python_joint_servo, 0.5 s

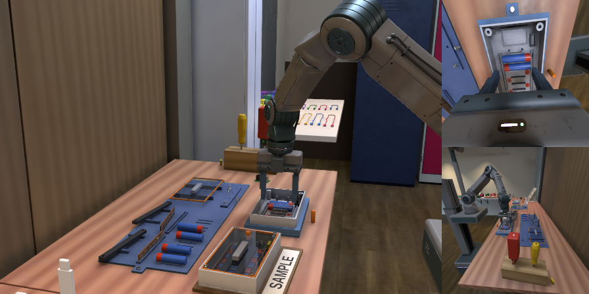R joints -3 46 -46 103 43 50 30, 503 -260 51, 0 0 -100, -100 6 0, 70. Torso joints 506. Base. Camera 399 915 470, 21 -95 -24, -98 -21 0
arm.servo_j([-0.047, 0.801, -0.806, 1.797, 0.744, 0.874, 0.521])
arm.gripper.move(0.070)
torso.move(0.506)
base.move(0.000, 0.000, 0.000)

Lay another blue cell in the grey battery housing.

arm.servo_j([-0.195, 0.865, -0.848, 1.590, 0.728, 1.034, 0.796])
arm.gripper.move(0.078)
torso.move(0.507)
